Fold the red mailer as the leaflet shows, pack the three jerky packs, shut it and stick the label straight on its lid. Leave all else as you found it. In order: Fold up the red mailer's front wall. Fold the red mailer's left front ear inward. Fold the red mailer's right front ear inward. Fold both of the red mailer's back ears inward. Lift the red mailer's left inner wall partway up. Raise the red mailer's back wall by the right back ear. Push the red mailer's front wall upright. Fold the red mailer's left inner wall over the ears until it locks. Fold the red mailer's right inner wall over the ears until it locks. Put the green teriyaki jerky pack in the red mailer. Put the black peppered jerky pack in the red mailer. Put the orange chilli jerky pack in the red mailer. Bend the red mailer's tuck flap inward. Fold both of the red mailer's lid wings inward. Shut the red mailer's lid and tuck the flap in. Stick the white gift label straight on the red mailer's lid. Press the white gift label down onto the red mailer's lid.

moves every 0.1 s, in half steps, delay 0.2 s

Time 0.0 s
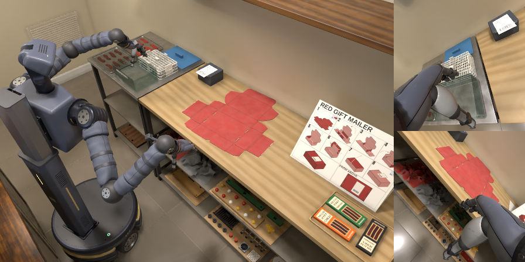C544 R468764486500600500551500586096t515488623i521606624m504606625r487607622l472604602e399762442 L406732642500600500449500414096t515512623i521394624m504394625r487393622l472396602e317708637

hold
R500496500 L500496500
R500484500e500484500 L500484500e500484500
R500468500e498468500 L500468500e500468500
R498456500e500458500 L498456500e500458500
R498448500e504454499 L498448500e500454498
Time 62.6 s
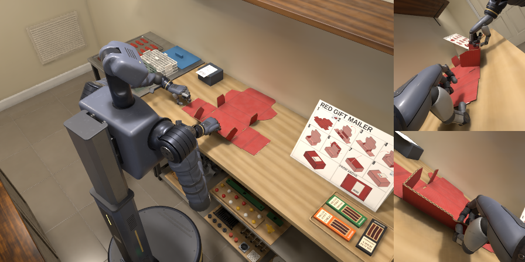C544 R507778544535587534562451562000t518536606i520551606m506544572r490540563l479539557e488772436 L470782601547583470430556544029t516483607i516422607m506456574r491460566l479461559e375730582

R500464500i503488491m500500497r500501497l500500498e523496516 L503500499
R501480498e519496510 L512500488
R501494498m500500497r500501498l500501498 L523500477
R500498500 L528500470
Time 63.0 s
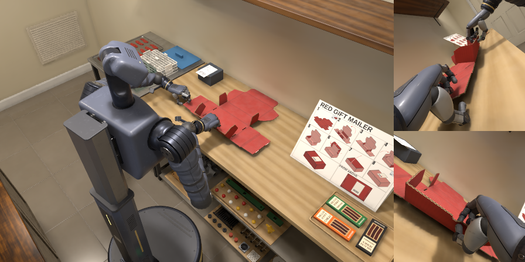C544 R507771544535587535562451561000t518536606i519550607m506545569r490540559l479540554e491771439 L470782601547583470430556544029t516483607i516422607m506456574r491460566l479461559e375730582

R500502500m500500497r500501498 L527500472
R500524500 L516500483
R500542500t501512493i502491493l500501499
R500532500t501504498i501497498m500500501r500500501l500501500
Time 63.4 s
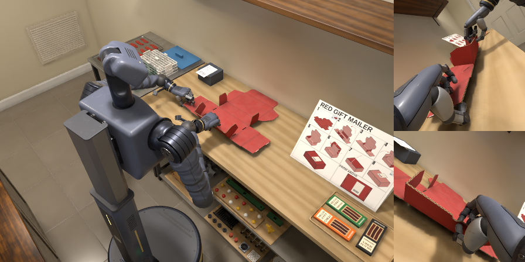C544 R507770544535587534562451561000t518536606i519550607m507545566r490541557l478541552e492771439 L476782595547583470430556544029t516483607i516422607m506456574r491460566l479461559e376732581

R500512500t500499500i500501500r500499501l500500501
Rt500497500i500502501l500499501
Rt500496501i500503501
Rt500496500i499504500
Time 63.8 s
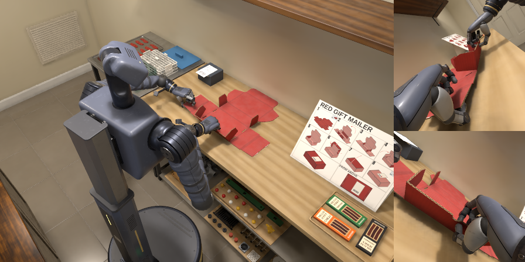C544 R507776544535587534562451561000t518536606i520551607m507545566r490541557l478542552e491771436 L476782595547583470430556544029t516483607i516422607m506456574r491460566l479461559e376732581

Rt500495500i498510500m500499504r500500502l501499502
Rt500498500m500498506r500499506l501499504
Rt500501500i499506500l500499503
Rm500499504r500500504l500500502
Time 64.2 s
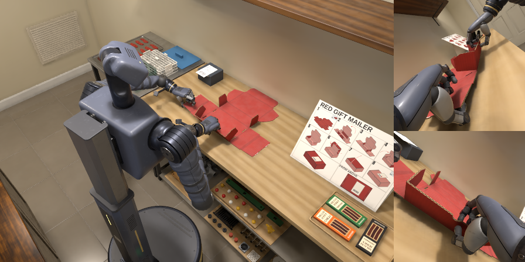C544 R507777544535587534562451561005t518531607i519557608m507545567r490541558l478540553e491771436 L476782595547583470430556544029t516483607i516422607m506456574r491460566l479461559e376732581

R497492497t499497500i499505500m500500502r500500502l500500502
R488458488t499488501i499513500m500500502r500500502
R481424483500498500500t498486501i498514500r500500502l500500502
R492424494497492501500t498490500e516496529 Lt499501500
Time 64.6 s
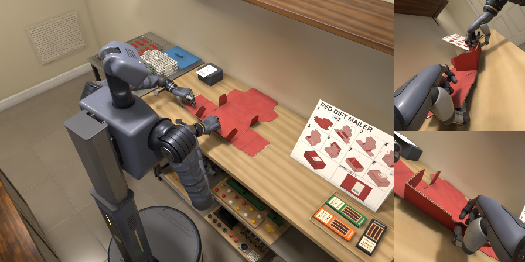C544 R507776544535587534562451561008t518530607i518564608m507543573r490540564l478540557e491771436 L476782595547583470430556544029t516483607i516422607m506456574r491460566l479461559e376732581

R506444511494482500500l501500501
R516470520489474500500t500499500l501500501 L502500501
R515486521487468501500t501500500
R515494521487464501500
